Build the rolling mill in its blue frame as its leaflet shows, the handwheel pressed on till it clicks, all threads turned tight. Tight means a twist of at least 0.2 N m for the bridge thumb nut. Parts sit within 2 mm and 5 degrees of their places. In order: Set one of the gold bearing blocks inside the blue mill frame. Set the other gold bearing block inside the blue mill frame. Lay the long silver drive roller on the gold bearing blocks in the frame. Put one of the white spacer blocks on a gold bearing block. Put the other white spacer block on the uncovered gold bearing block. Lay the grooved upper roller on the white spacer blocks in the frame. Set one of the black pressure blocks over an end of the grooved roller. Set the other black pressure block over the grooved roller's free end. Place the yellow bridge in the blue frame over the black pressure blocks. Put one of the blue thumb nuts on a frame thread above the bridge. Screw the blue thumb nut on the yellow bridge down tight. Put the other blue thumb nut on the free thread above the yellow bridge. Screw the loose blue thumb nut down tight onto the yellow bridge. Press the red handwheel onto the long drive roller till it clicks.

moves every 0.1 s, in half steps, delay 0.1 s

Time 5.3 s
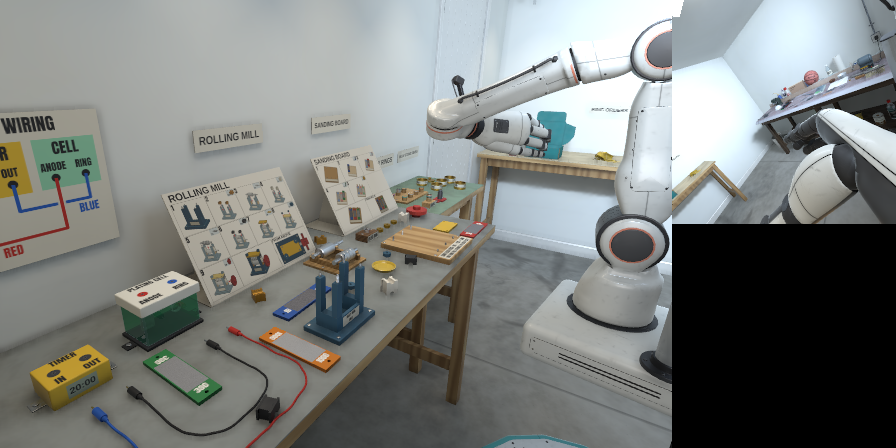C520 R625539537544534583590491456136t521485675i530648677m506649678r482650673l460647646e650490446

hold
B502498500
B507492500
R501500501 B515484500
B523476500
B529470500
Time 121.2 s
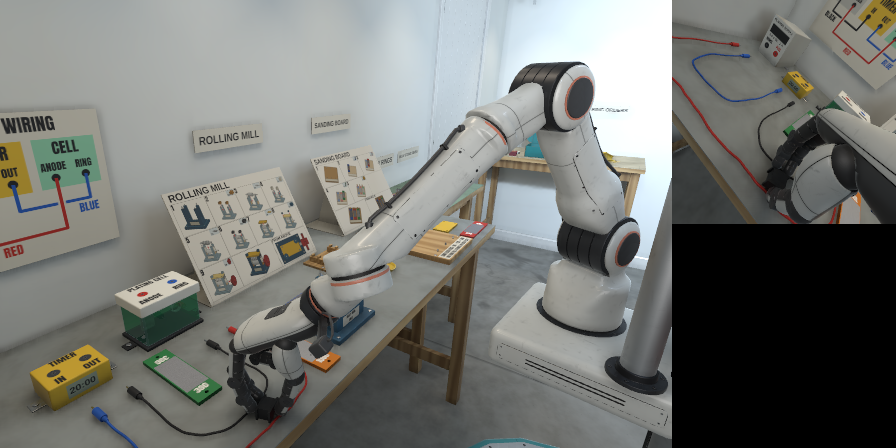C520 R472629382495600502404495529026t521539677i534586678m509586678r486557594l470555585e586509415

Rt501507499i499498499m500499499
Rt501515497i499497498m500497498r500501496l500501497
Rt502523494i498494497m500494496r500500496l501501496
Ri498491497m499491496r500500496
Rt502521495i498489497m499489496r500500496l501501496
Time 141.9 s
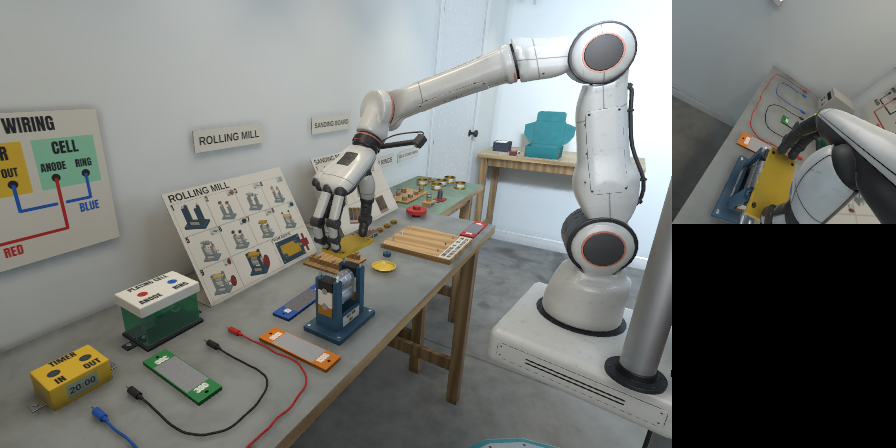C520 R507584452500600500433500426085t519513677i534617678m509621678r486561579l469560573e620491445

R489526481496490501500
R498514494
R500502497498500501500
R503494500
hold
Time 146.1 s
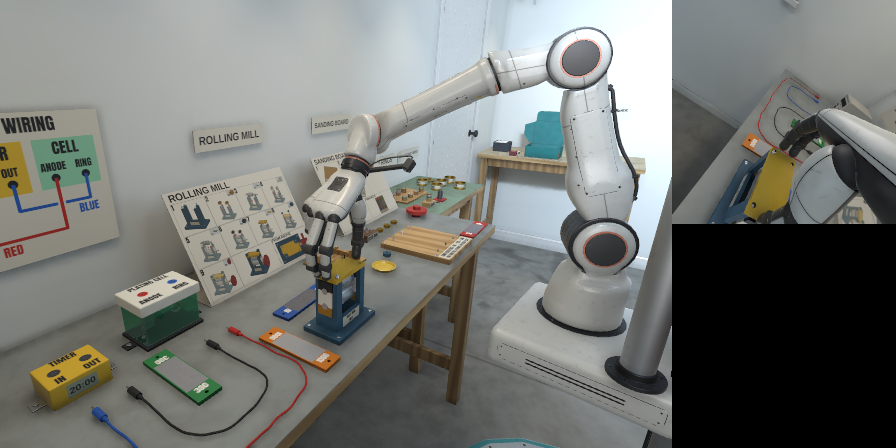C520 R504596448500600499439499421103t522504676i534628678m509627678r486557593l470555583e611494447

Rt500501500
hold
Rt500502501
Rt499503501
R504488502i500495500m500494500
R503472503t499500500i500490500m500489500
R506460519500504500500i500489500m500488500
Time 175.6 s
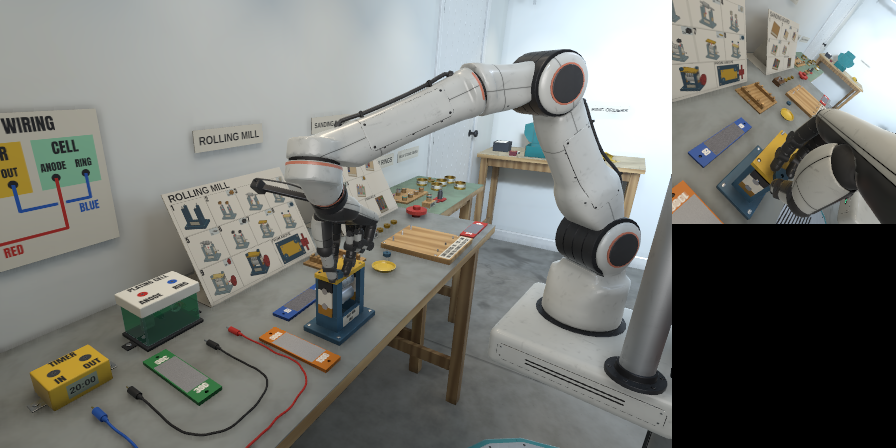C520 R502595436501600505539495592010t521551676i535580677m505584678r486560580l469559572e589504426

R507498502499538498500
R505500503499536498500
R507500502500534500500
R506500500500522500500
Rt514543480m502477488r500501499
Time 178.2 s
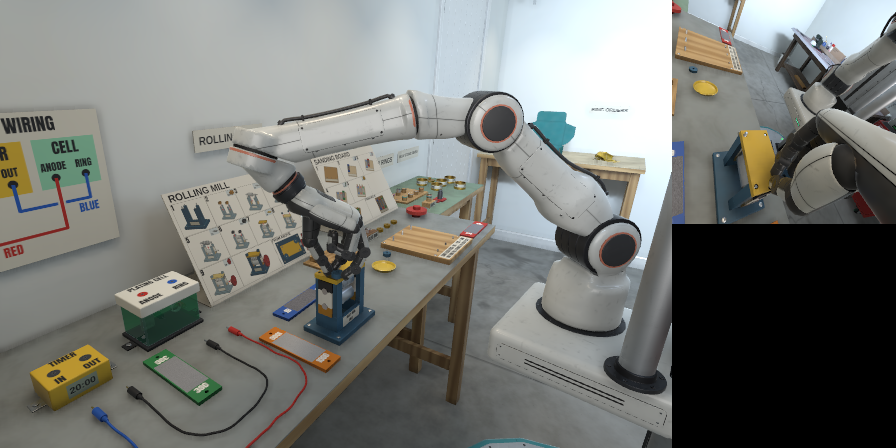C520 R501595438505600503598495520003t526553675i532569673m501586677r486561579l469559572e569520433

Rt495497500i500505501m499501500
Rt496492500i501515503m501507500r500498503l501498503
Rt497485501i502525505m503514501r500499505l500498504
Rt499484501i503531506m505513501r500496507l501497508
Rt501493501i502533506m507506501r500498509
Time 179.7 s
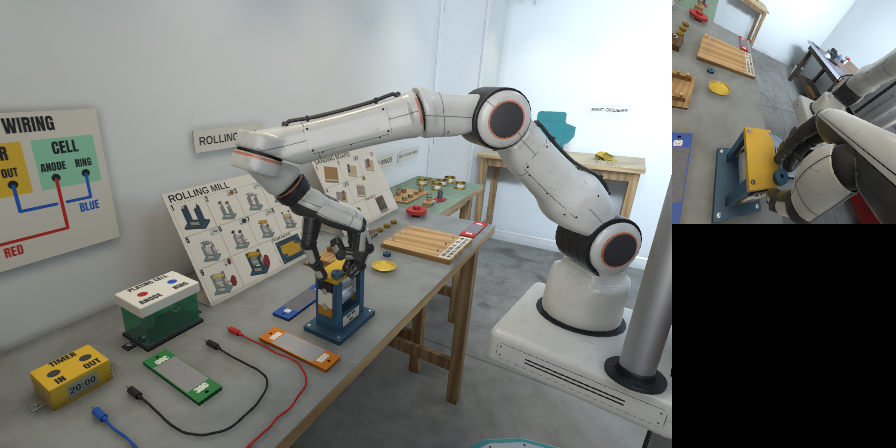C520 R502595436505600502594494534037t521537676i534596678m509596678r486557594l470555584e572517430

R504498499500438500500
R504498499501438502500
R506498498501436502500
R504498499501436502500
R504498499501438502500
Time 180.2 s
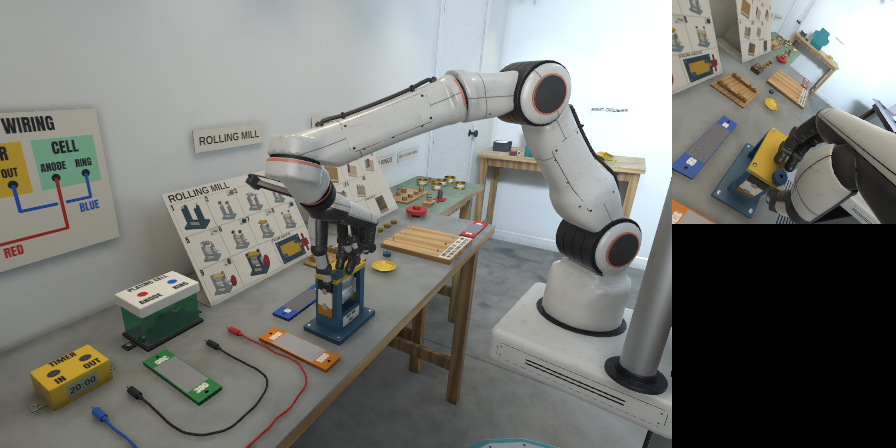C520 R502595436503600504558495581037t521537676i534596678m509596678r486557594l470555584e585507426

R504498499501438502500
R504496499501436502500i500499499
R504496499501442502500
R506498500500464503500
R504498502i500501500
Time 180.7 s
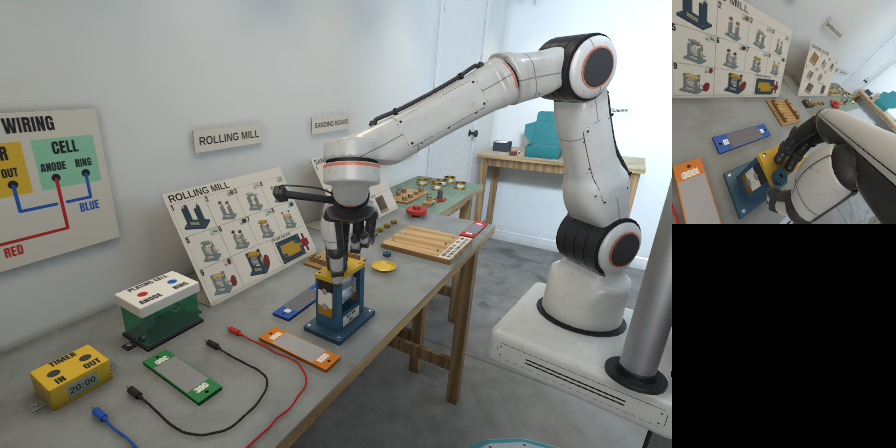C520 R502595436500600505502495600037t521537676i534595678m509595678r486557594l470555584e602497428

Ri500501501
hold
R501498502500500500500
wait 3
R504498502
hold
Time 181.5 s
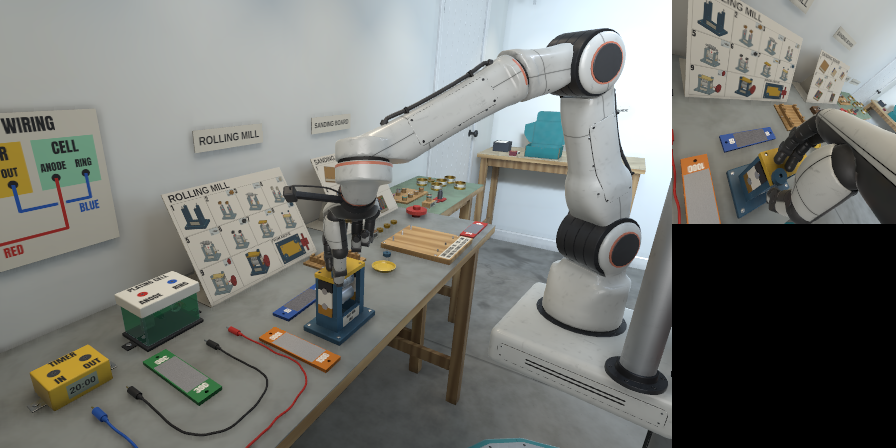C520 R503595436498600505492495600037t521537676i534596678m509595678r486557594l470555584e604496429

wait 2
Rt500505500i500494500m500495500
hold
Ri500494500m500495500
Rt500504500i500494500m500495500
Ri500494500m500495500
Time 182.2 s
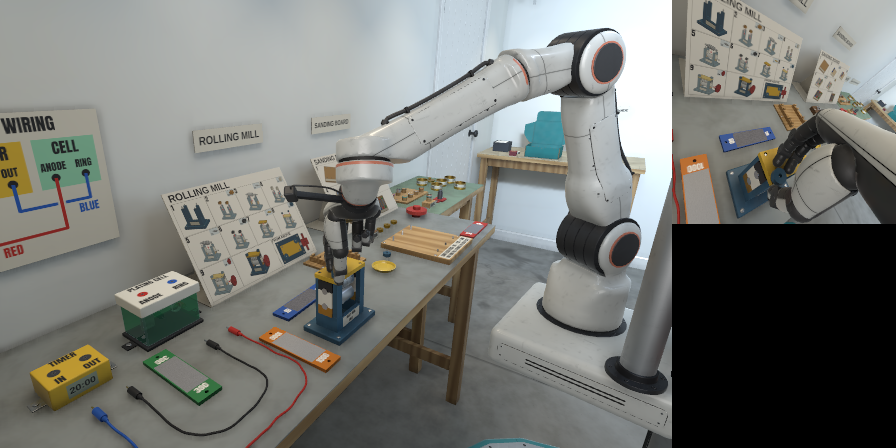C520 R503595436498600505492495600027t521542676i534590678m509591678r486557594l470555584e604496429

Rt500504500i500494500m500495500
Rt500504500i500499499m500495500
Rt500504500m500495500
Rt500501500i499496499m500499500
Rt501516495i498487497m499492496r500500497l500500499
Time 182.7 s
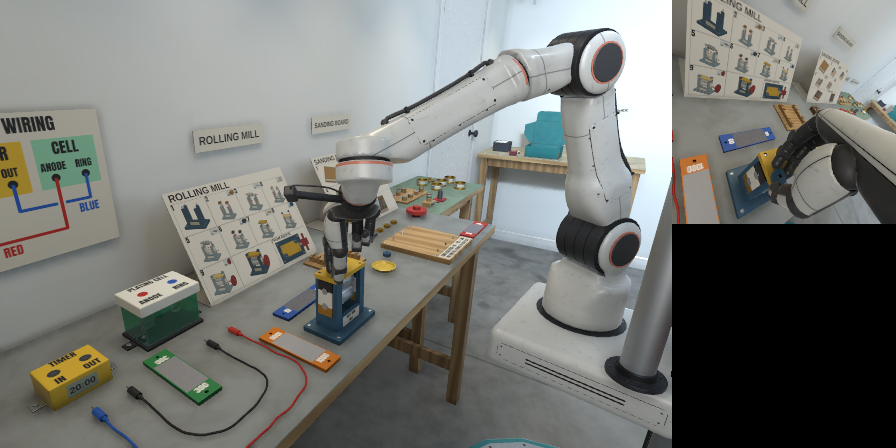C520 R503595436498600505492495600018t522546677i534587678m509584679r486557594l470555584e604496429

Rt503533486i496479493m499484491r500500496l501500496
Rt505545479i495474490m499478488r500500496
Rt506543480r500500496l501501496
Ri495475490m498478489r500500496l501501496
Rt506543480m498478489r500500496
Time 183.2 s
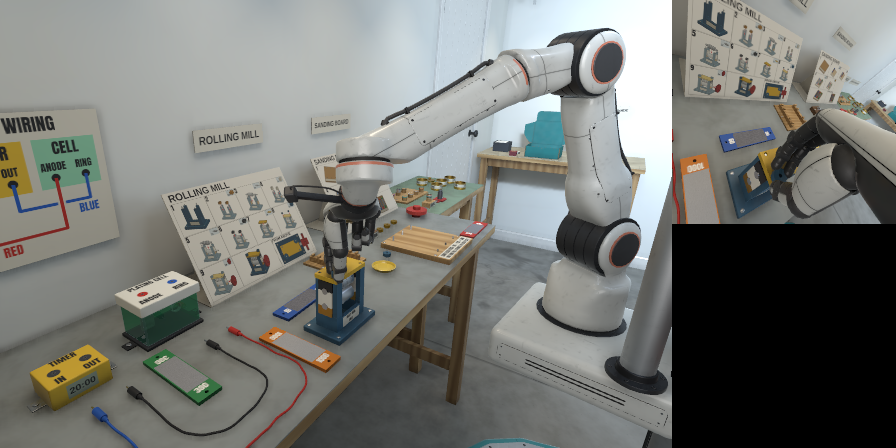C520 R503595436498600505492495600013t521549676i534583678m510583677r486557589l470556580e604496429

Rr500501496l500501497
Rr500501496l500501497
R501498502500510500500
R501498502500524500500r499501496l500501497
R501498502500534500500
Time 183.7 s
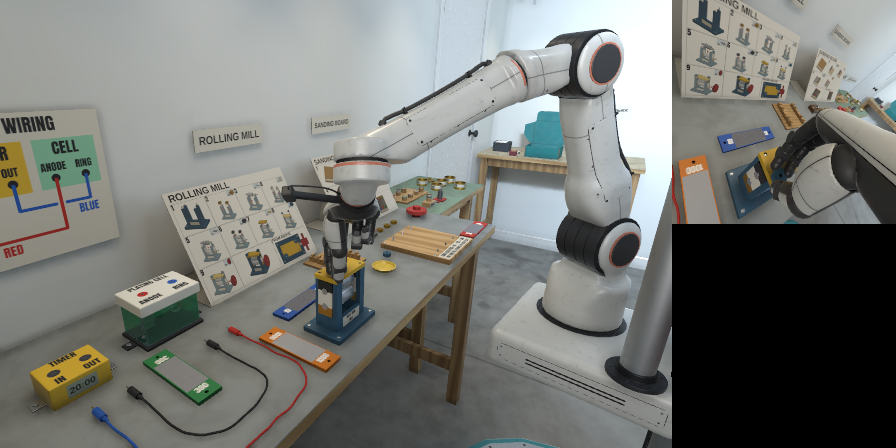C520 R503595436499600505497495600012t520550676i535582678m509584678r486558583l470557575e603497429

R501498502500536500500
R501498502499538498500t510543480i494478491m498476488r500502499l500501499
R504498502499538498500
R504500502500538500500t515543480m497474487r500502499
R506500500500538500500
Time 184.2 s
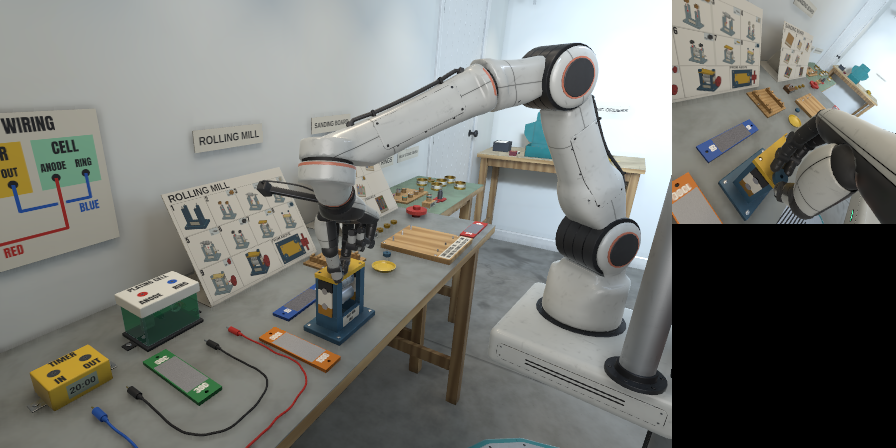C520 R502595436500600506530495595012t513550675i535580678m510586678r486560580l469559572e593502427

R506500500499538498500t519543480r499501499
R507498502497540500500t520543480m503477488
R503498503498538501500t520543480i494476489m503482490
R500500503500538500500
R498500504499530498500
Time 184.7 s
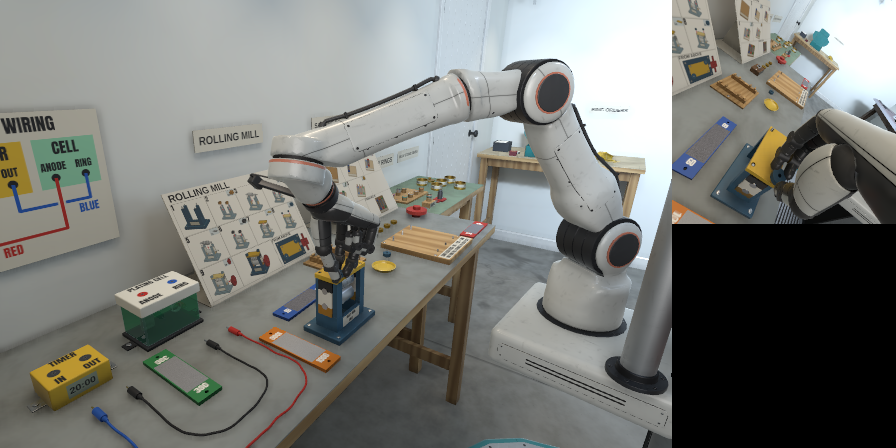C520 R503595436502600505558495581010t514550675i535583678m509580677r485561580l469559572e584507426

Rt521543480
hold
Rt523544479
hold
R501498502500510500500
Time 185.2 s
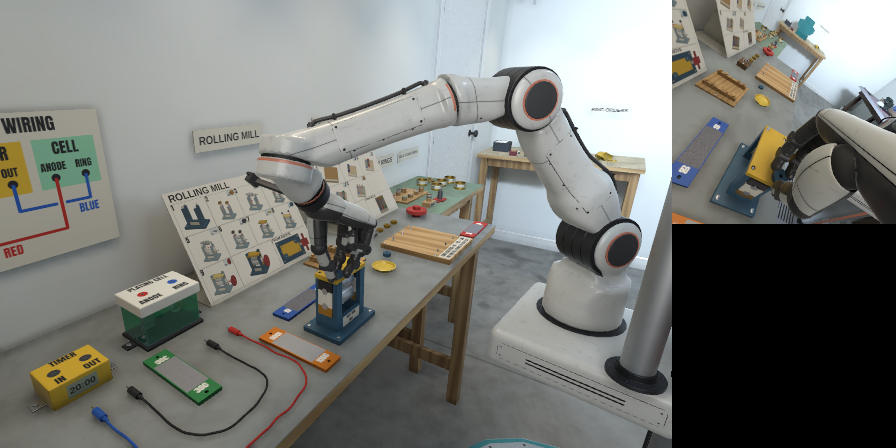C520 R502595436503600505568495573011t519549676i534582678m506581677r485561580l469559572e580510427

R503498503500524500500
R503498503498532501500t516544479i494475489
R503498503498534501500
R503500503500534500500
R503500503500536500500
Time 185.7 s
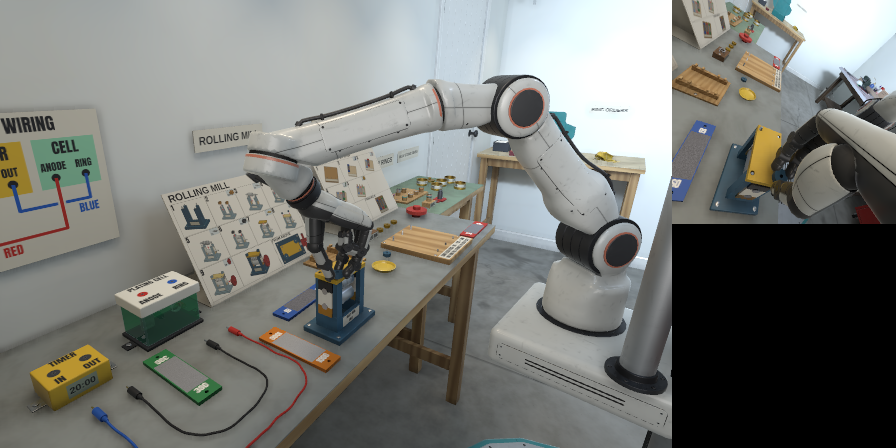C520 R502595436503600504580495559012t519549676i534582678m506583677r485561580l469559572e576513428

R503500503500536500500
R504500502500534500500
R504498502500534500500
R504498502498536501500t520544479m501477488
R506500500498530501500
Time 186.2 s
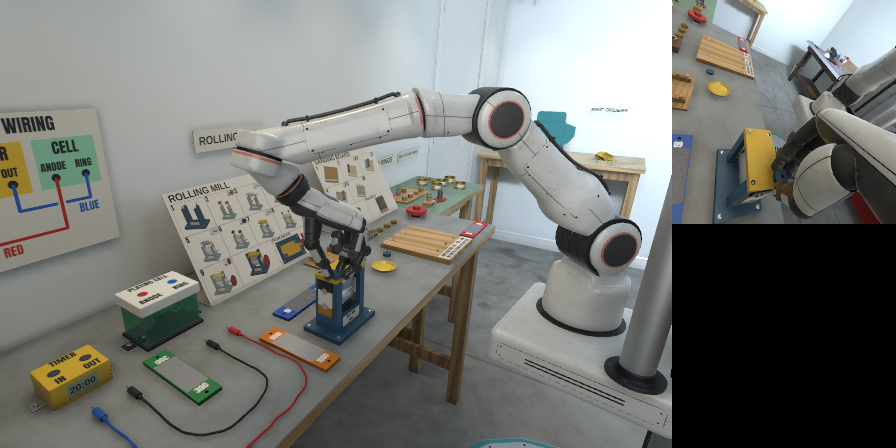C520 R502595437505600503595494530011t515550675i533581678m506585678r485561580l469559572e571518431

hold
Rt524544479i496478490
Rt515543479m503475488
R505498496
hold
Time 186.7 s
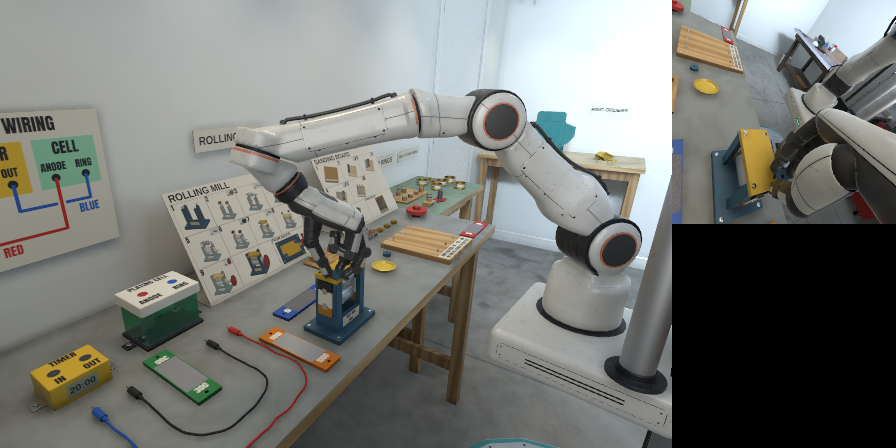C520 R502595437505600502597495522010t523550676i535578677m506585677r485561580l469559572e570519433

hold
Rt506523492i496489496m500486494
Rt500501500i499500500m500499500
Rt500499500i500501500m500501500
Rt500499500i500501500m500501500
Rt500498499i500502499m500501499
R503498497500502500500t500498499i500502499m500502499
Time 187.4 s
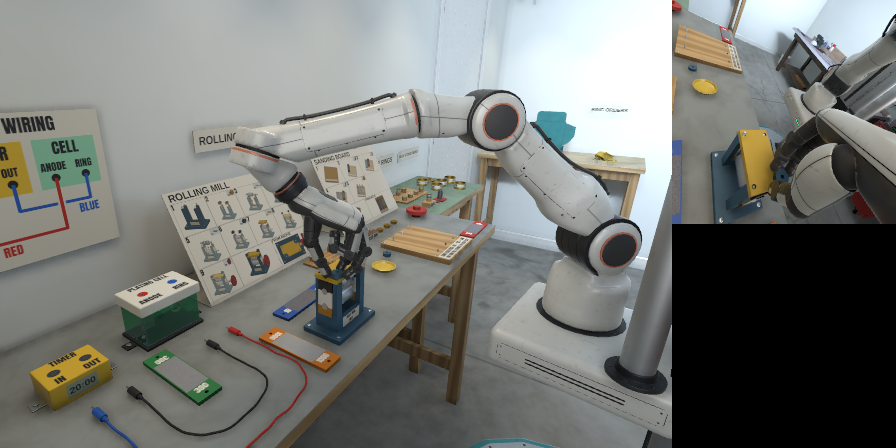C520 R502595437505600502598495521015t523548676i536580678m507588678r485561580l469559572e570519433

Rt499492500i500512500m500508500r500500504l501498504
Rt499490501i499516500m501511500r500498505l500498504
Rt499492501i497516500m502507500r500497510l501497508
Ri498506501m502501500l500499505
Ri499499501m501498500r500500505l501500504
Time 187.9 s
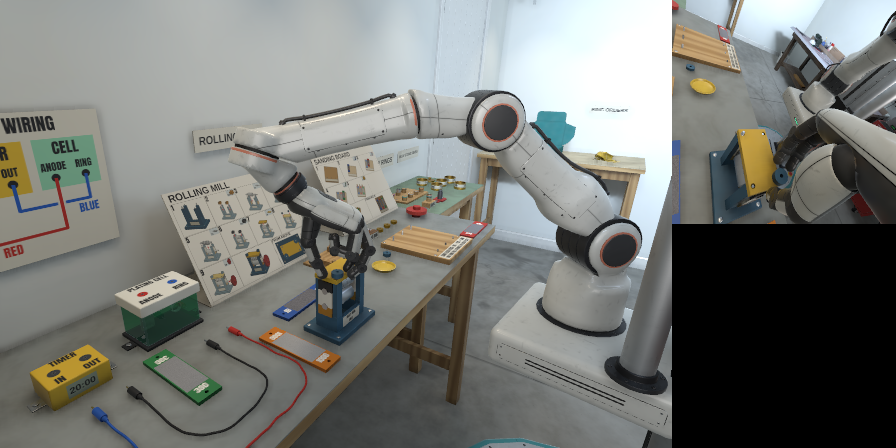C520 R502595436505600502598495520038t522538676i535597677m508598678r486558585l469557577e569519433

Rr500500503l501500502
Rr500500503l501500502
Rl500500502
Rr500500502l500500502
R503500500500486500500
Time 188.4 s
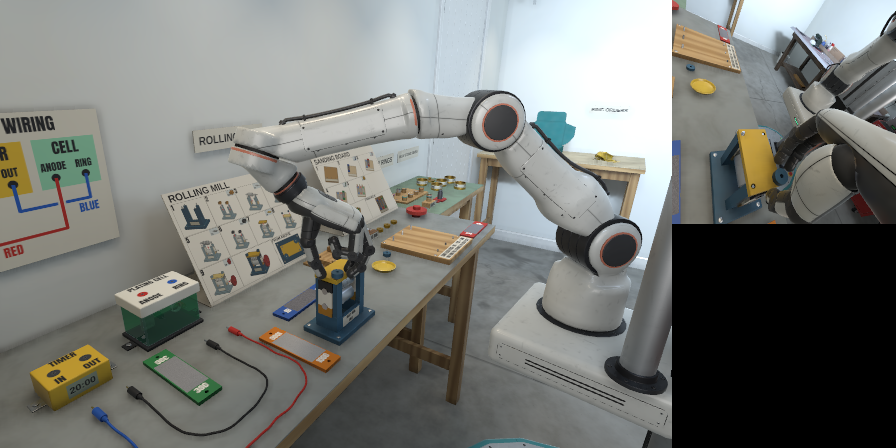C520 R502595436505600502598495520038t522537676i534596678m509596678r486558593l469556583e569519433

R504500499500460500500l501499501
R506498498500442500500l501499501
R506498498501438502500
R503498497501436502500
R503498497501436502500
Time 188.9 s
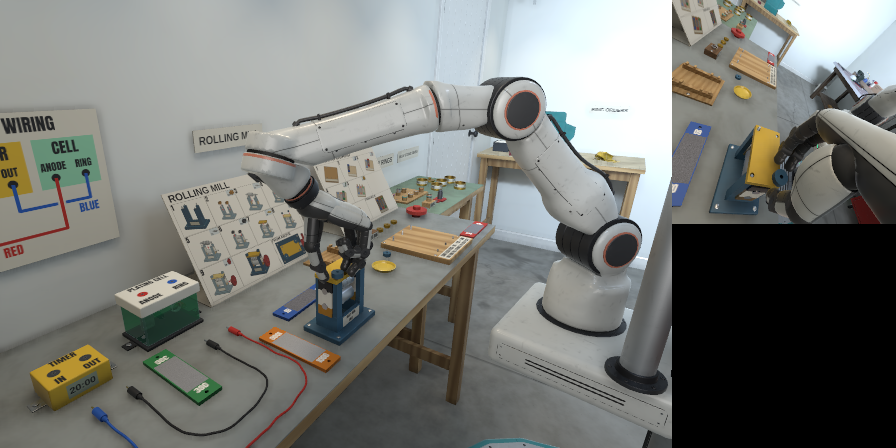C520 R502595436504600503580495560038t522537676i534596678m509596678r486557594l470555584e575514429

R504498499503438500500
R504498499503438500500
R506496498501438502500
R506496498500438503500i500499500
R504496499501438502500
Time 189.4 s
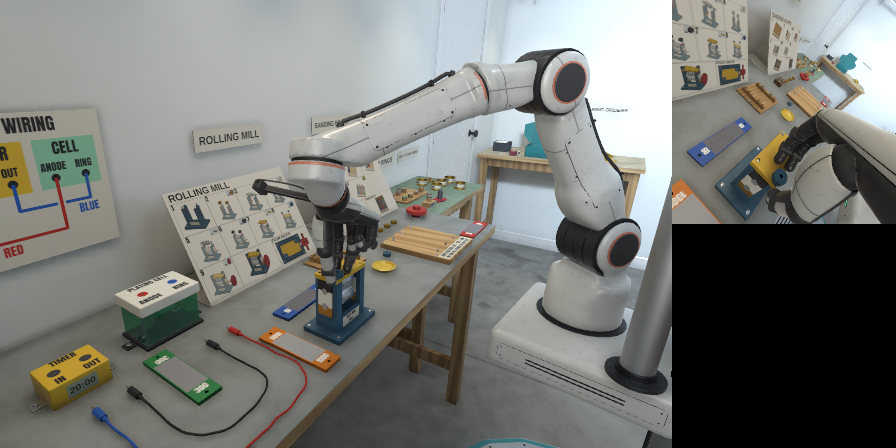C520 R502595436501600505532495595038t522537676i534596678m509596678r486557594l470555584e590504426

R506496500501438502500
R506498500500452500500
R506498500500478500500i500501500
R501498502
R501496502500500503500
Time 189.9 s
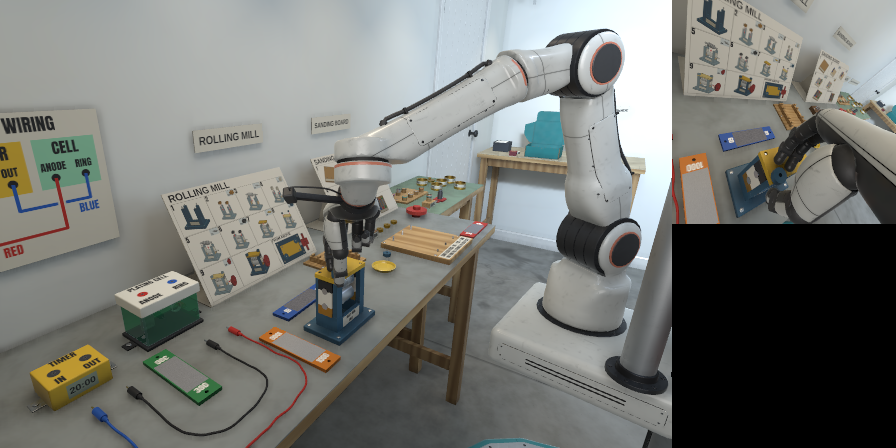C520 R503595436499600505492495600038t522537676i534595678m509596678r486557594l470555584e604496429

hold
hold
R501500502
hold
hold
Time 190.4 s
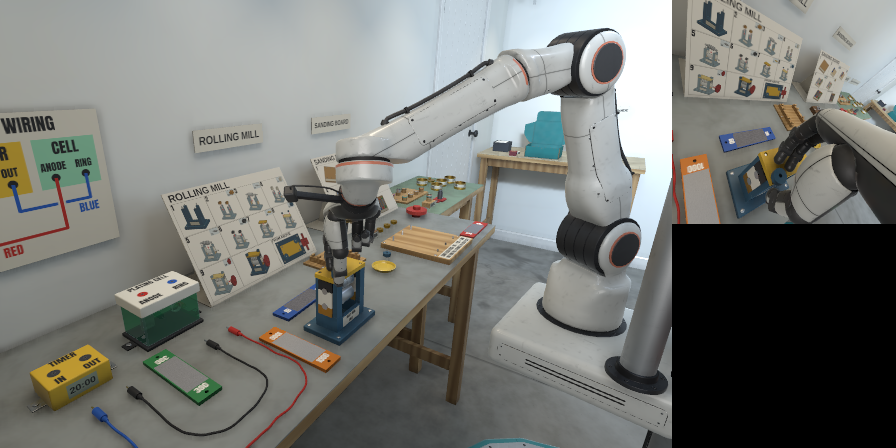C520 R503595436498600505492495600038t522537676i534596678m509596678r486557594l470555584e604496429

hold
Rt500504500i500495500m500495500
hold
Ri500495500m500495500
Rt499503500i500495500m500495500
Rt499503500i500495500m500495500
Rt500503500i500495500m500495500
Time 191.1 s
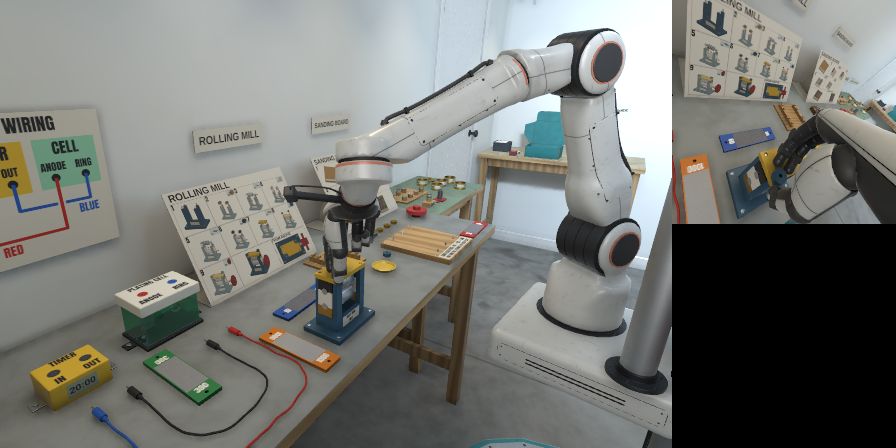C520 R503595436498600505492495600028t522541676i534590678m509590678r486557594l470555584e604496429

Rt500503500i500495500m500495500
Rt500504500i500494500m501500500
Ri500499500m500501500
Rt500504500
Rt501507498i499493498m499494498r500500499
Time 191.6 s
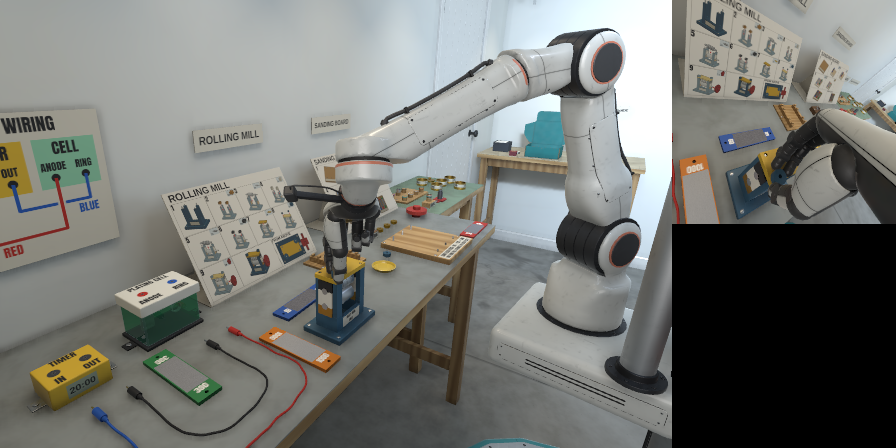C520 R503595436498600505492495600019t521546676i534585679m509587678r486557594l470555584e604496429

Rt502524492i497484495m499485494r500500496l500501497
Rt504539484i496476491m499478490l501501496
Rt505543480i495475489m499479489r500500496
Rt505544480i495474490m499479490r500500496l501501496
Ri494474489r500500496
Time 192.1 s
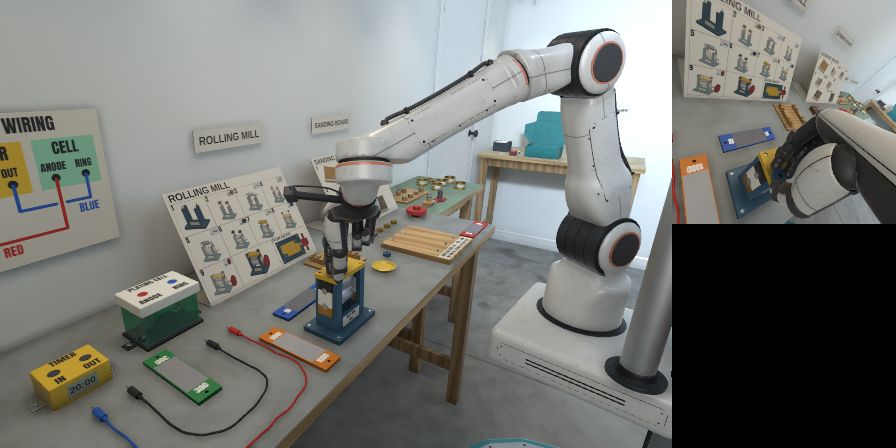C520 R503595436498600505492495600012t522549676i535582678m508582677r486557589l470556581e604496429

Rr500501496l501501497
Rr500501496l500501497
hold
R500498500500508500500r500501496l500501497
R500498500500522500500
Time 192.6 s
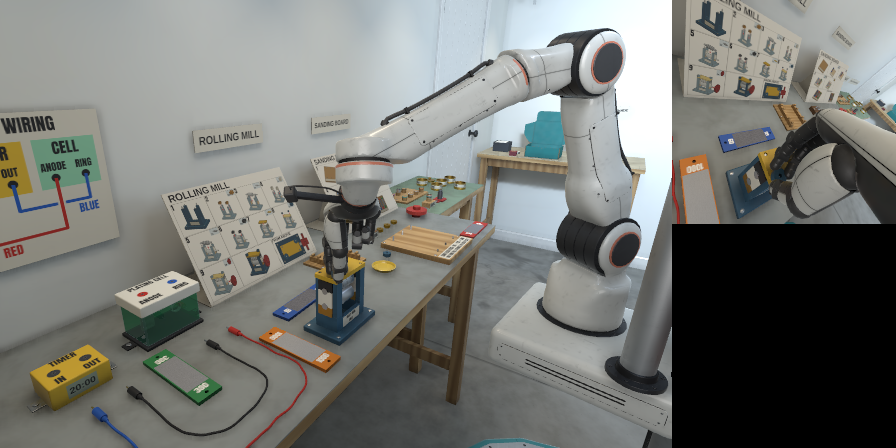C520 R503595436498600505493495600011t522549676i536582678m508582677r486558584l469558576e604496429

R500498500499532498500r500501497l500501497
R500498500499536498500
R501498502500538500500r499502498
R501498502500536500500
R501498502498536501500t510537485i494480492m500481491r499502498l500501499
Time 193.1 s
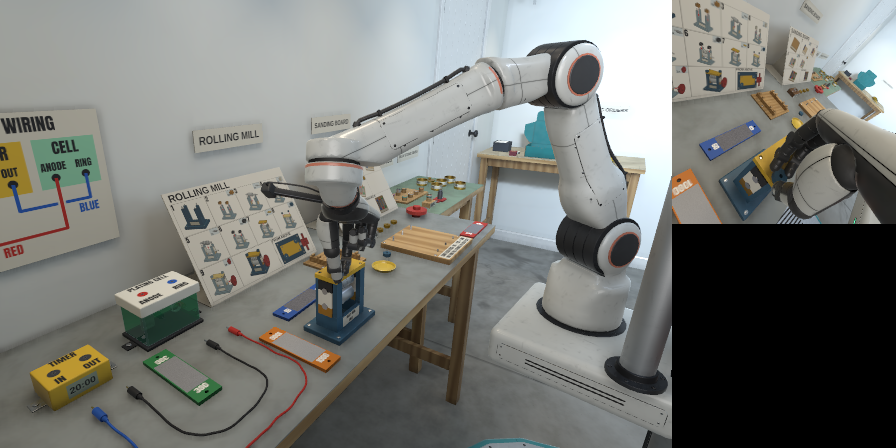C520 R502595436500600506525494597010t516550675i536579678m508583678r486560580l469559572e595501427

R503498500497536500500t512534486i494482492m500482491
R503498500499536498500t514538483i494481491m499478489r500501499
R503500500500538500500t516542481i493478490m498475488
R506498500500538500500t518542481l501499501
R506498500497538500500t521542481i494480491m498474487
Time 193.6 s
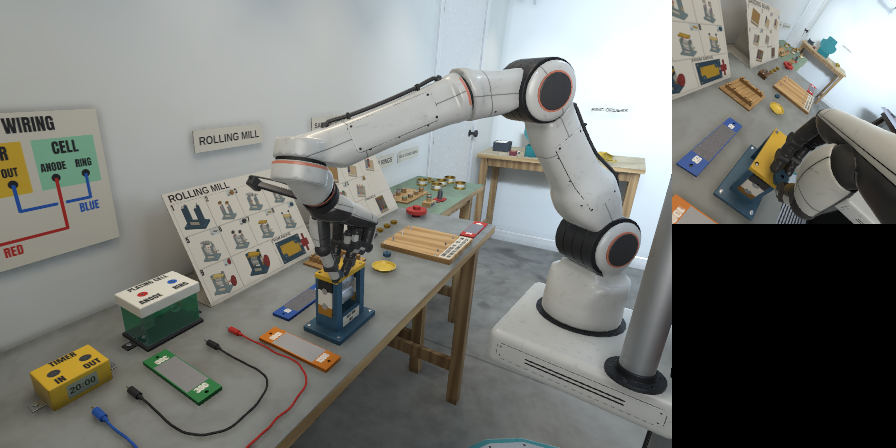C520 R502595436502600506555494583010t510551674i534577677m510586678r486561579l468560571e585507426

R506498498497530500500t523543480
R507498496498516501500t526543480m497473486
hold
Rt529543480i496483492m495471486
Rt530543480m494473488
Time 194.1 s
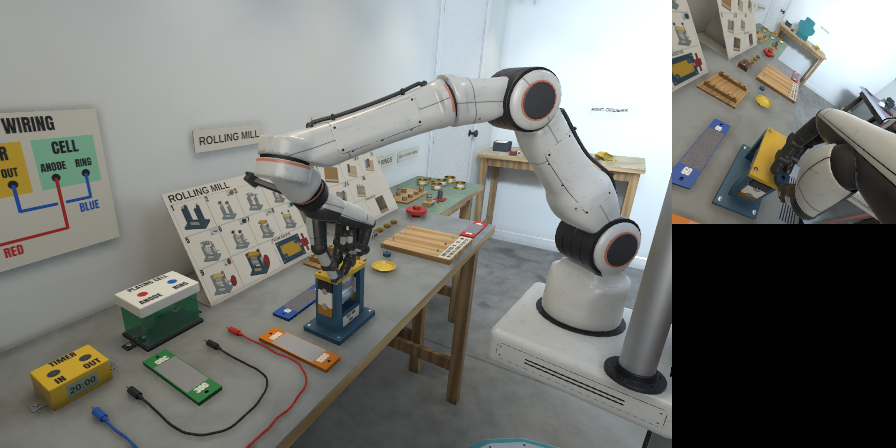C520 R501595437503600505568494574009t507551674i533575676m513587678r486561579l469559572e580510427

R509498495497510500500t531544479m497471486
R508496501500522500500t529542480i493479490m505480490
R507498502500532500500
R508498503497534500500t529541480i492477489m507482491
R508498503497534500500m503477487
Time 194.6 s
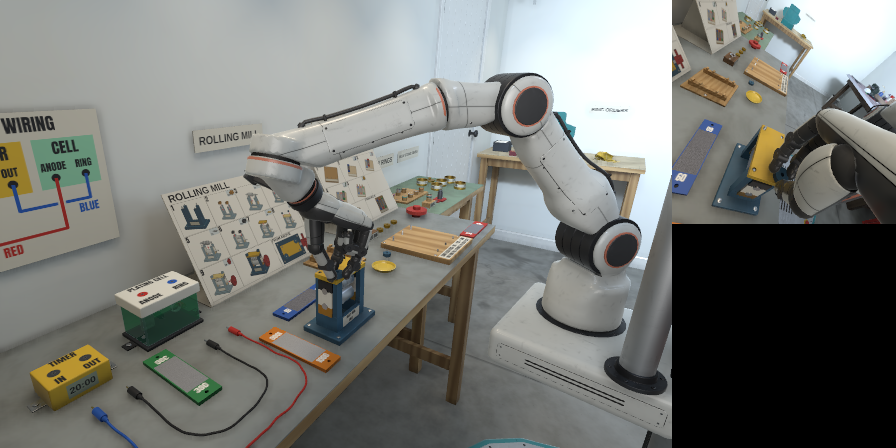C520 R501595436503600505578495563006t524553675i536576677m505585678r486561579l469559572e577512427

R508498501498534501500t499530485i493484492m501475486
R505500503500532500500t492536483i489483493m500473487
R504500499499530498500m503476489
R499498496497524500500t491523489i493478491
Rt490523488i495474489m496476488
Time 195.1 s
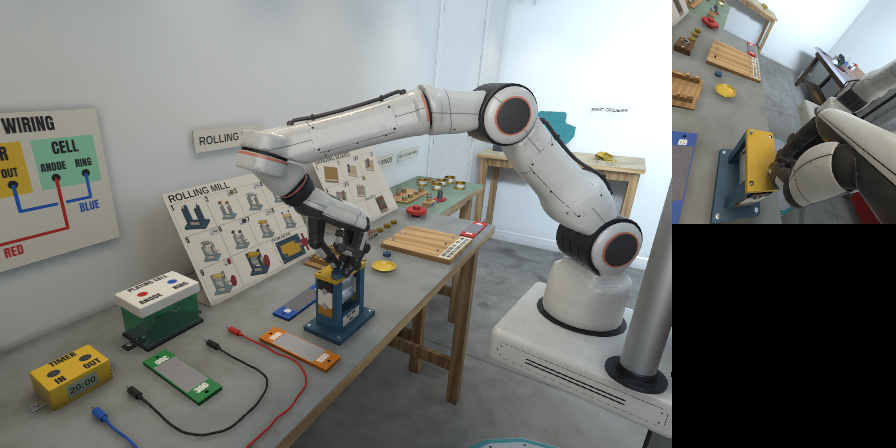C520 R503595437505600504593494538000t538569669i533579679m511582678r486561579l469559572e573517430

hold
R498502494500500500500
Rt493524487i498472488m502476487
hold
Rt495518491i501474489m506478489r500500501l500500501
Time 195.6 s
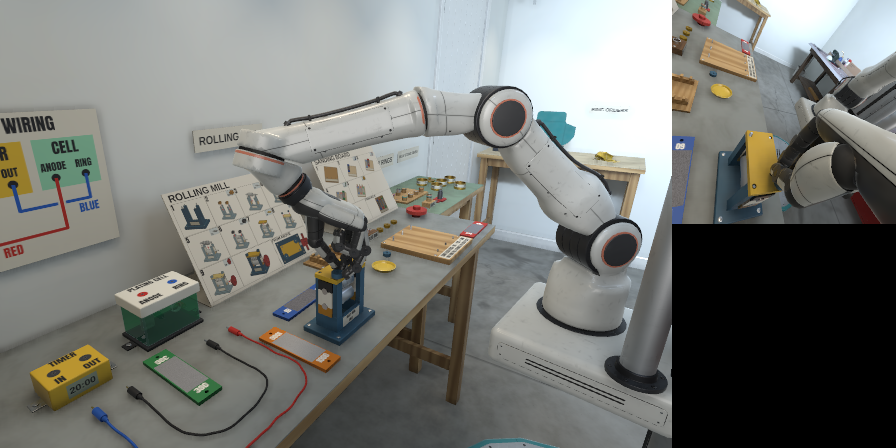C520 R502595438505600504593494535000t534570669i527581679m501581678r486561579l469559572e571518431

Rt492498500i509490496m507491494r500500504l500500504
Rt489475506i508507499m506508499r500497511l501497509
Rt486467508i504512499m501514500r500496512l502496510
Rt485466509i502513500m502515501
Rt483463509m502511501r500499504l501499504
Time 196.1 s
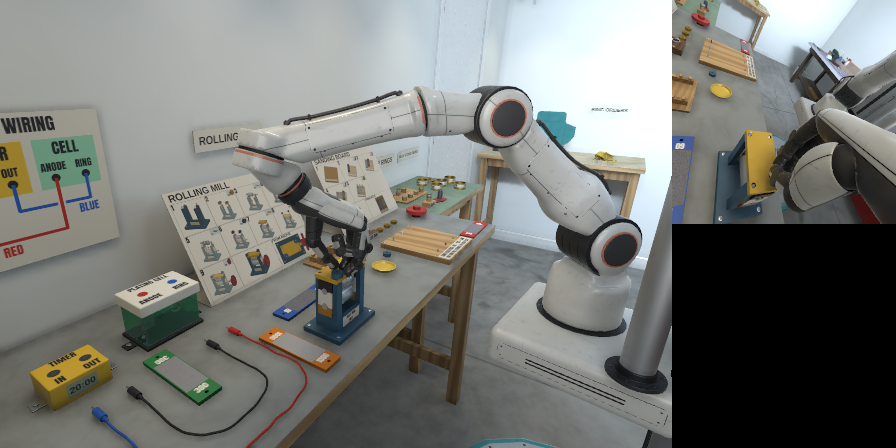C520 R502595438504600504594494535000t534567669i532586678m508588677r486558589l469556580e571518431

Rt491484502m501503500r500500502
Rt499498500m500499500
Rt502505499i500501500
hold
Rm500499500
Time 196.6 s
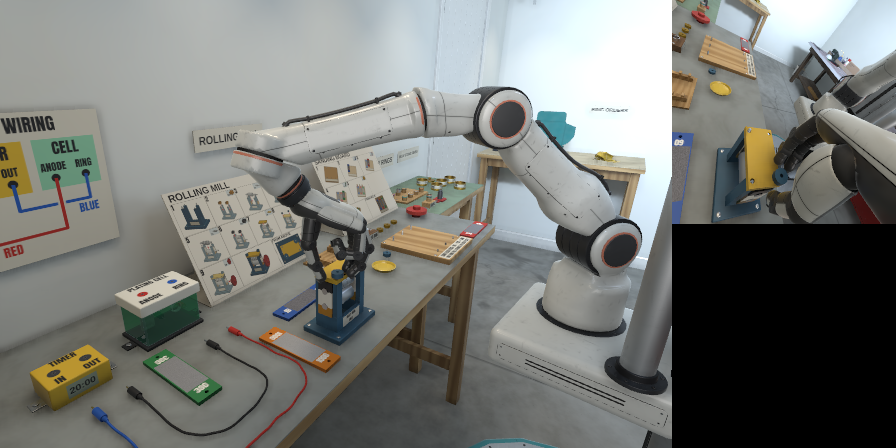C520 R502595436505600503594494535039t520535677i534595678m509596678r486557594l470555584e571518431

Rt501502500
Rt501501500
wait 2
R503492500500490500500
R504484499500478500500
R504478499500470500500
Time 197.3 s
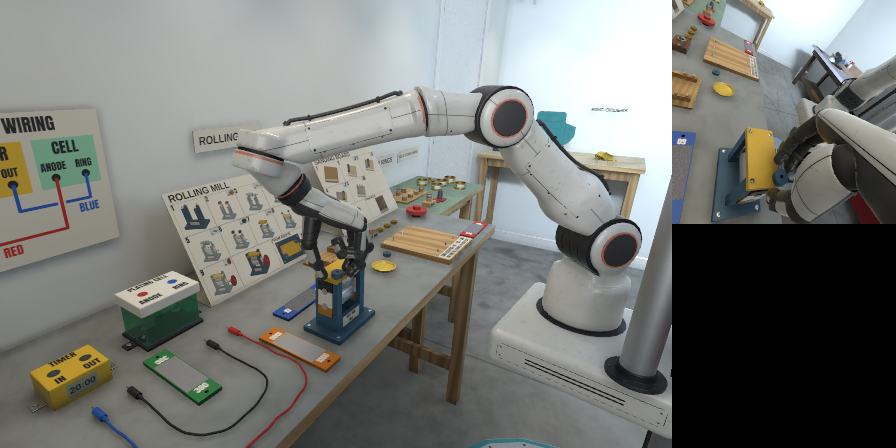C520 R502594436505600503592494540036t521538676i534595678m509595678r486557594l470555584e572517430

R504474502500468500500
R509468511501474502500
R514462525501480502500
R524470556500474500500
R534486582500462500500
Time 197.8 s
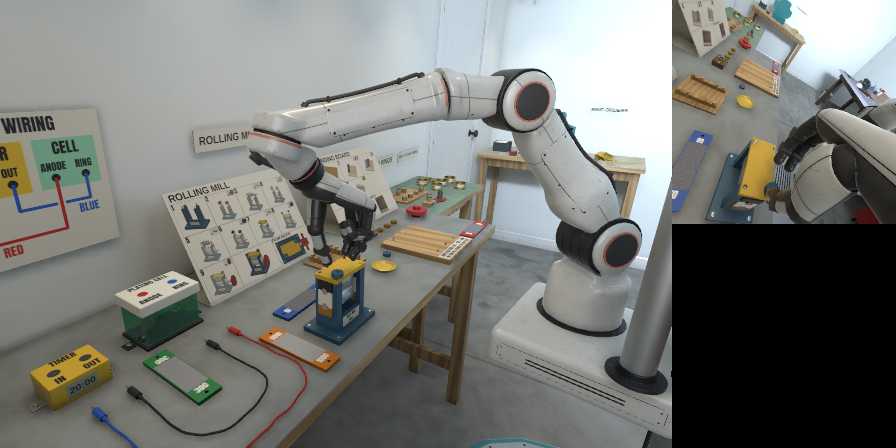C520 R504587441503600504578495562036t521538676i534595678m509595678r486557594l470555584e579511429

R541500599500452500500
R543508605501446502500
R543516605501444502500
R544520602503442500500
R542522601503442500500
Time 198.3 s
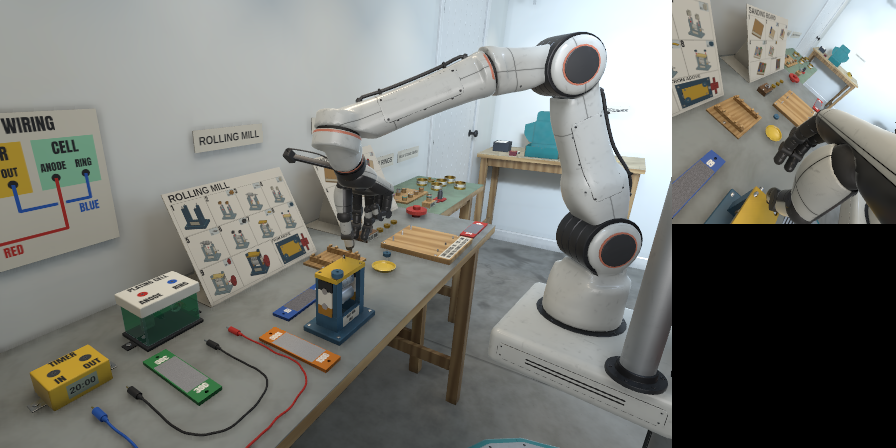C520 R514589468501600503539497592036t521538676i534595678m509595678r486557594l470555584e601497437

R541522597503442500500
R541526597501440502500
R540526592503442503500
R539526591503444503500
R539526591504444502500
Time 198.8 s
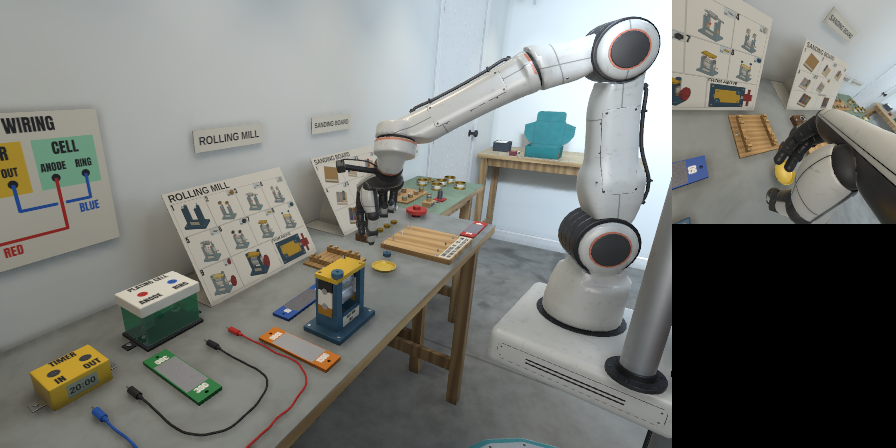C520 R524597494500600502483498599036t521538676i534595678m509595678r486557594l470555584e625491441

R536526588504448502500
R535526581501452502500
R532522570501458502500
R525516560503468503500
R519512547503476503500
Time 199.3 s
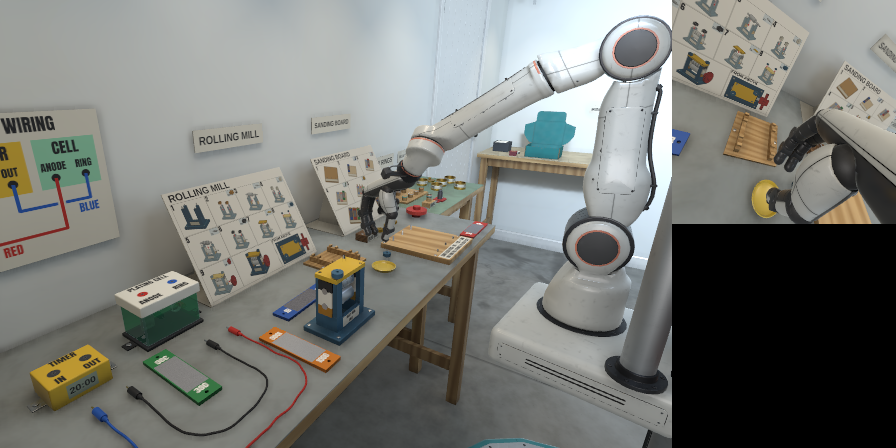C520 R532604513499600501443499582036t521538676i534595678m509595678r486557594l470555584e633490441

R516510539503482503500
R514508535504484502500
R515508529503486500500
R515510527500488500500
R512510526500488500500
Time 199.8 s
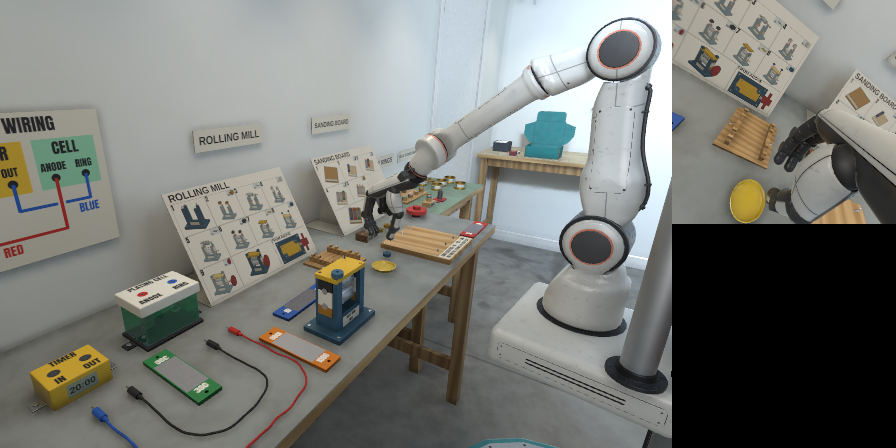C520 R536607524498600502428498569036t521538676i534595678m509595678r486557594l470555584e630490443

R511510525500488500500
R511510525500486500500
R512510526501486502500
R513512531501484502500
R515516532500482500500
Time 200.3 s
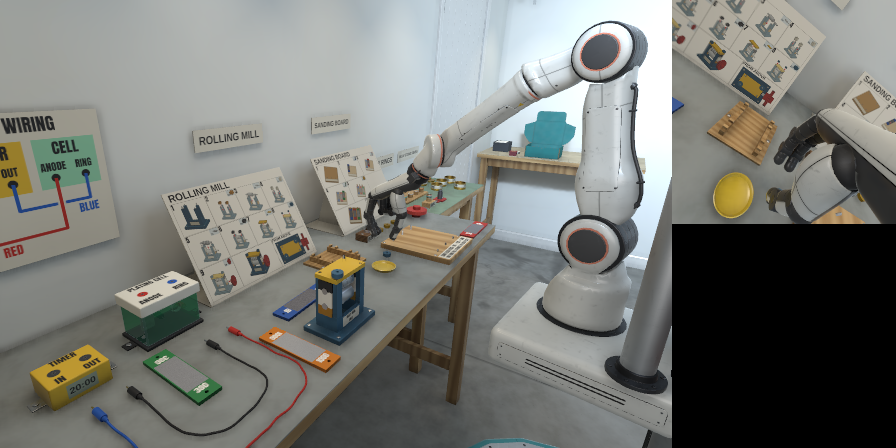C520 R539611531498600501419498559036t521538676i534595678m509595678r486557594l470555584e627491448

R516520537500480500500
R517524541500478500500
R517528541501480502500
R515528529501484502500
R510524518502490499500
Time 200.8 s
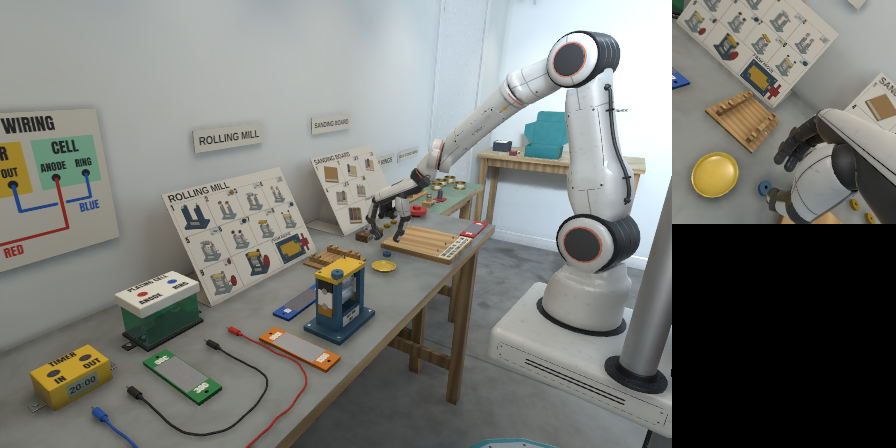C520 R542616541497600500410498544036t521538676i534595678m509595678r486557594l470555584e622493459

R505514509502496499500
hold
hold
hold
hold
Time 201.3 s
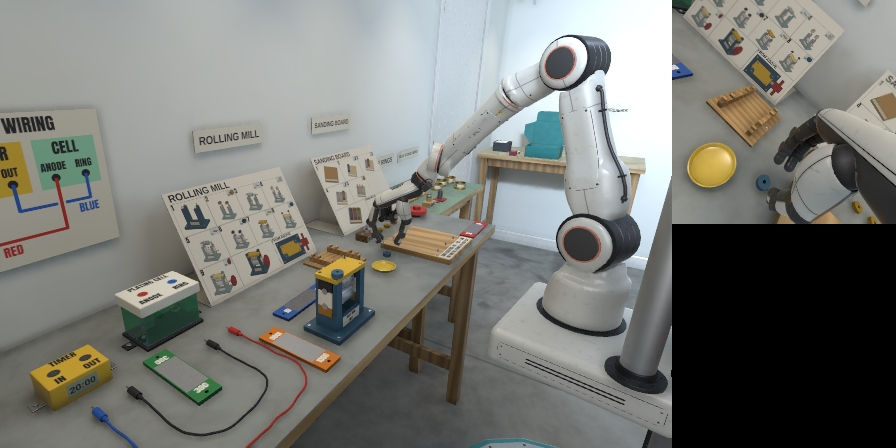C520 R543620543498600501408498540036t521538676i534595678m509595678r486557594l470555584e620495463

hold
R500498497
hold
R500498497
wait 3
R502516493
